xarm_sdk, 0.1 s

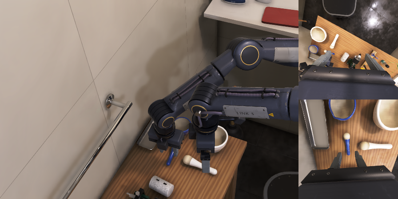R 627 29 66, -2 -6 -100, -95 30 0, 42. L 497 162 270, 0 0 -100, 0 100 0, 110. Base. Camera 488 813 1256, 15 -64 -75, -99 -9 -11
right.set_servo_cartesian([626.9, 29.0, 66.4, 180.0, -3.5, -107.4])
right.set_gripper_position(321)
left.set_servo_cartesian([497.0, 162.2, 270.1, -180.0, -0.1, -180.0])
left.set_gripper_position(850)
base.move(0.0, 0.0, 0.0)

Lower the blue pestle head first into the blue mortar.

right.set_servo_cartesian([627.4, 28.1, 46.8, 179.9, -3.4, -107.3])
left.set_servo_cartesian([497.0, 162.1, 270.1, -180.0, 0.0, -180.0])
base.move(0.1, 0.0, 0.0)
